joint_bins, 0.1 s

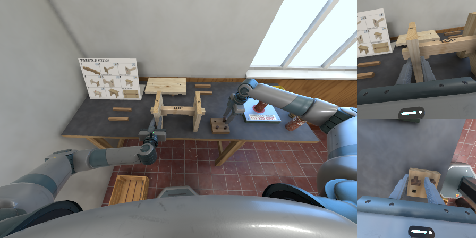R joints 59 57 -73 102 74 -80 -41, 568 -354 66, 1 7 -100, -99 10 0, 50. L joints 37 34 -87 129 147 88 84, 555 90 124, 94 -9 -32, -9 -100 0, 26. Torso joints 837. Base. Head -4 54. Camera 128 -6 702, 58 -4 -81, -7 -100 0

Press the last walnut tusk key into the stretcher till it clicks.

128 128 128 128 128 128 128 19 128 128 128 128 128 128 128 31 128 128 128 128 128 128
